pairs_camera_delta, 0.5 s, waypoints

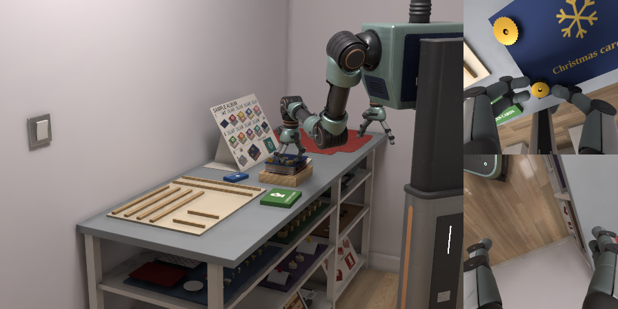R 624 -66 2595, 4 96 28, -63 -20 75, 126, tips 0 -86 139, 12 85 140, -12 85 140. L 229 36 2351, 0 96 27, 84 -15 52, 30, tips 0 24 130, 12 -23 131, -12 -23 131. Base. Camera 741, 0 -96 -26

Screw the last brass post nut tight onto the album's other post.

R: position x=+0 y=+0 z=+0 thumb thumb_x=+0 thumb_y=+0 thumb_z=+0 index index_x=+0 index_y=+0 index_z=+0 middle middle_x=+0 middle_y=+0 middle_z=+0 | L: position x=+0 y=+0 z=+0 rotation rx=-0.3 ry=-59.9 rz=-16.7 grip=+1 thumb thumb_x=+0 thumb_y=+0 thumb_z=+0 index index_x=+0 index_y=+0 index_z=+0 middle middle_x=+0 middle_y=-1 middle_z=+0 | base forward=+0 left=+0 turn_left=+0.0
